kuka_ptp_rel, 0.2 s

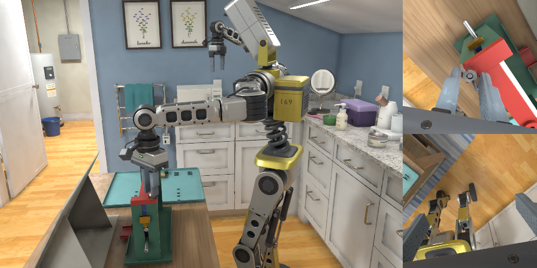R joints 124 51 -87 99 -62 115 -125, 380 -238 482, 0 0 -100, 0 -100 0, 110. L joints 86 117 -89 82 -88 88 -141, 157 676 234, 0 0 -100, 96 -28 0, 23. Torso joints 472. Base. Camera -360 1332 635, 45 -84 -28, -88 -47 -2

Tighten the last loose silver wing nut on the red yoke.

L: PTP_REL {A1 -0.01, A2 0.00, A3 0.01, A4 0.01, A5 0.00, A6 -0.01, A7 -0.17}
L: GRIP(19.2)
